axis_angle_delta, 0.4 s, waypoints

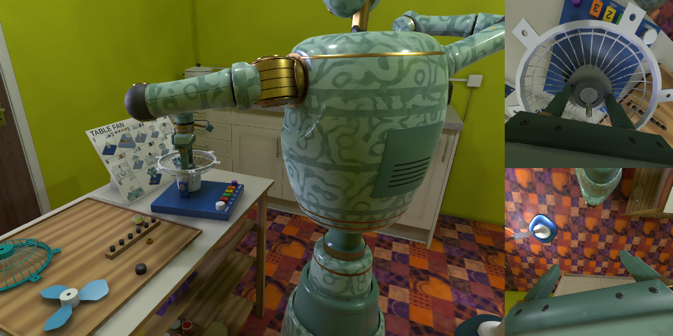R 235 -399 402, 0 0 -100, 57 82 1, 110. L 457 339 149, 0 0 -100, -87 50 0, 64. Base. Camera -585 618 573, 82 -42 -38, -46 -89 0

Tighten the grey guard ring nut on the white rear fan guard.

right position: 0.0 0.0 0.0
left position: 0.0 0.0 0.0; rotation: 0.00 0.00 1.00 38.4
base: 0.0 0.0 0.0
